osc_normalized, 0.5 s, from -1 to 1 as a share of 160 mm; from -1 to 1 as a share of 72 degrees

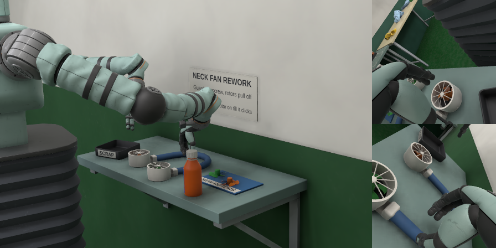R 492 -131 63, 0 0 -100, 1 100 0, 32, tips 13 18 104, 18 62 105, 4 64 105. L 401 104 124, -1 0 -100, 45 89 0, 81, tips 13 10 103, 20 -89 104, 6 -90 105. Base. Camera -268 -1663 585, 43 87 -24, 89 -45 -4

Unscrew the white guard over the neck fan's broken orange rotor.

[0.000, -0.006, -0.001, 0.000, 0.000, 0.000, 0.07, 0.000, -0.024, 0.001, 0.000, 0.016, 0.000, 0.000, 0.000, 0.000, -0.067, -0.425, -0.226, 0.001, 0.002, -0.647, -1.00, 0.000, 0.000, 0.000, 0.000, 0.000, 0.000, 0.000, 0.000, 0.000, 0.000, 0.000, 0.000]
